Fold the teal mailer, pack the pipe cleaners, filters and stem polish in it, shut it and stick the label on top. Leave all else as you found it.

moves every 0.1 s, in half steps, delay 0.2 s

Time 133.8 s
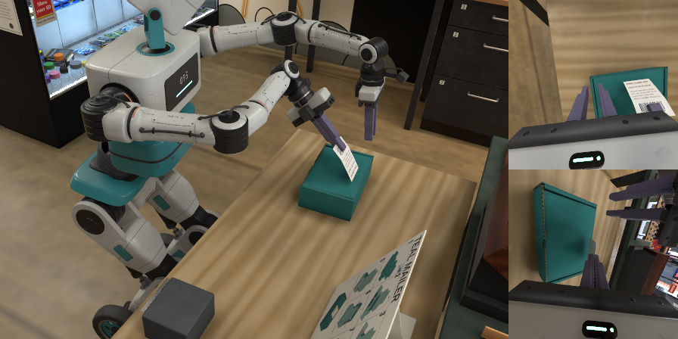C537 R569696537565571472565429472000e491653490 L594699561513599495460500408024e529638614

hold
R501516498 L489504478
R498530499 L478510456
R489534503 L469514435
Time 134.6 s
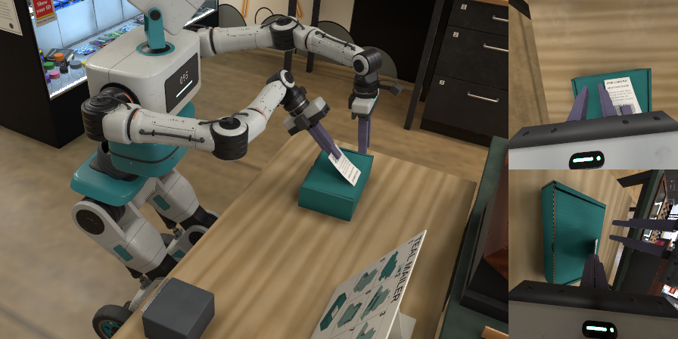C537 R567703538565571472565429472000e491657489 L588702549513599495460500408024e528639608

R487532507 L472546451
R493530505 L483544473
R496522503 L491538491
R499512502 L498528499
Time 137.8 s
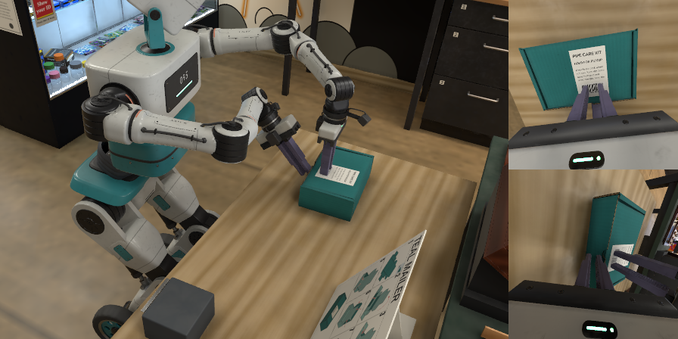C537 R547723547561574473568433470012e491662492 L559717541498600501460500408024e529642608

R476486503 L498464504
R465468468 L515426515
R459454425500500500540 L530406532500500500536
R456446406499500502540 L551418557e494464524
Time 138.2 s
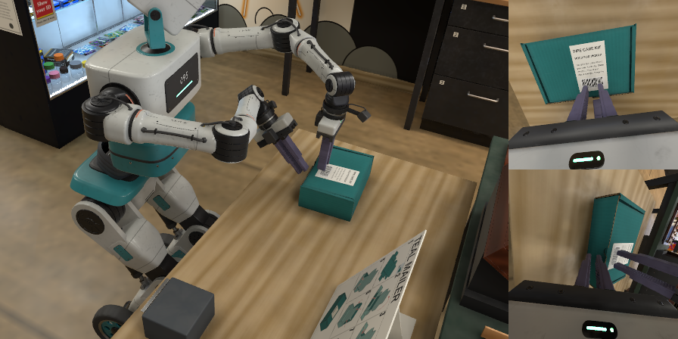C537 R544721546562574474568433470012e491661491 L558711543495600502460500408024e529641609

R456446406499500502540 L567440577e497476526
R457448411500502500540e458446414 L570454581e498486521
R461452417499502502531e457444424 L564462575e500494513
R469462435e461464442 L550470559e500494504
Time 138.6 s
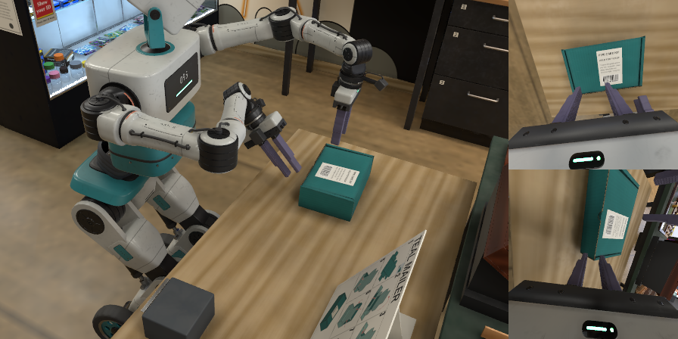C537 R534709527562574474568433470040e486654472 L571695556495600501460499408060e528634614

R478474456 L534480541
R489486478 L517490518
R498496492 L506496506
hold
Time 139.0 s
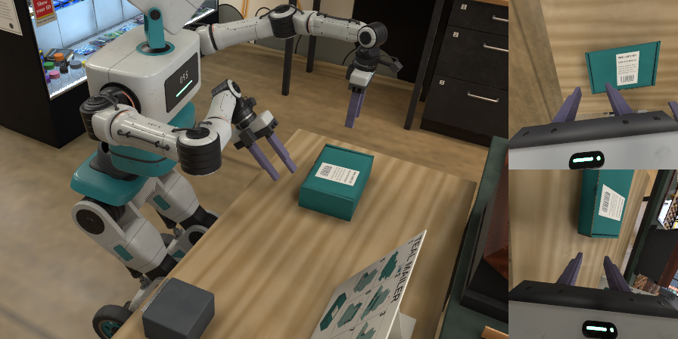C537 R528702514561574474568433470052e477646459 L580689568495600501460499408060e528633616

hold
hold
hold
hold
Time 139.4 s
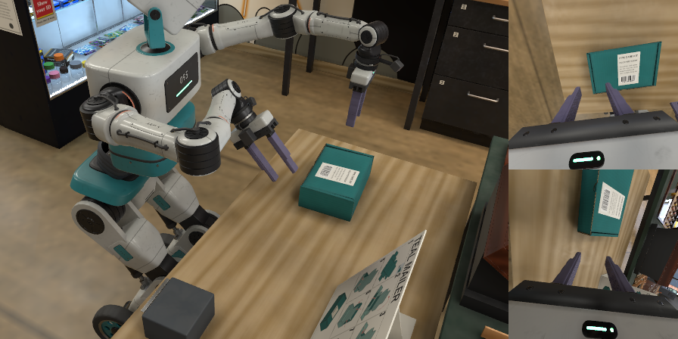C537 R528702514561574473568433470060e477645458 L580689568495600502460500408060e527633615

hold
hold
hold
hold
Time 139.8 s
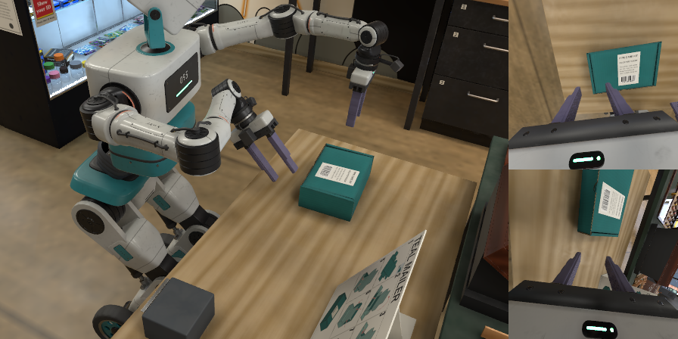C537 R528702514561574473568433470060e477645458 L580689568495600502460500408060e527633615

hold
hold
hold
hold
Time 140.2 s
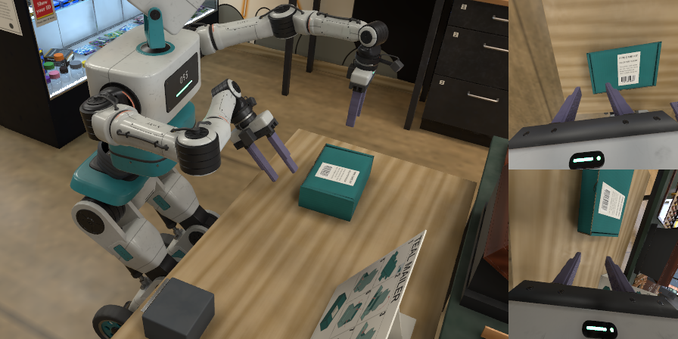C537 R528702514561574473568433470060e477645458 L580689568495600502460500408060e527633615

done
